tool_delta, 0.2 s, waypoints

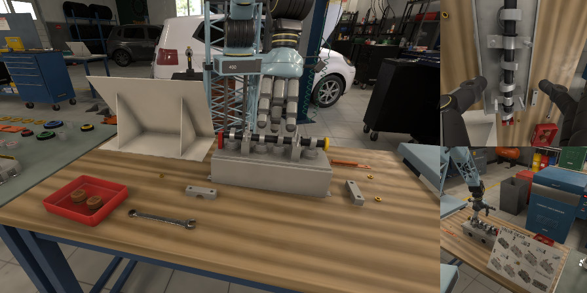R 148 206 542, -4 98 -17, -23 -18 -96, 87, tips 0 -57 176, 30 121 160, 0 53 178, -30 125 157. Base. Camera 394, 0 47 88, 100 0 0

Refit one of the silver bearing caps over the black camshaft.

R496507480501499504512t500494500i500505496m500506500r500500500 B500500500
